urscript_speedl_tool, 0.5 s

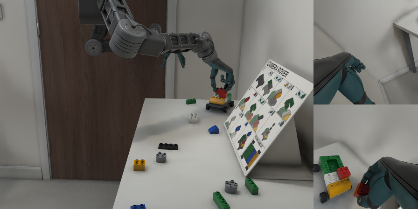R 276 334 1355, -1 100 0, 99 1 12, 28, tips 15 23 125, 24 66 126, 7 67 126, -10 41 60. L 96 329 1856, 1 100 0, -100 1 -6, 96, tips 15 12 123, 21 -106 124, 4 -106 125, -13 -107 122. Base. Camera 449, 0 29 96, 100 -1 0

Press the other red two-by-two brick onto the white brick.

speedl(in_tool([0.063, 0.010, -0.001, 0.01, 0.00, -0.71]), a=5) # right
rq_move(219) # right
set_thumb([0.000, 0.000, 0.000]) # right
set_index([0.000, 0.000, 0.000]) # right
set_middle([0.000, 0.000, 0.000]) # right
set_ring([0.000, 0.000, 0.000]) # right
speedl(in_tool([0.000, 0.000, 0.000, 0.00, 0.00, 0.00]), a=5) # left
rq_move(0) # left
set_thumb([0.000, 0.000, 0.000]) # left
set_index([0.000, 0.000, 0.000]) # left
set_middle([0.000, 0.000, 0.000]) # left
set_ring([0.000, 0.000, 0.000]) # left
set_base([0.000, 0.000, 0.000])
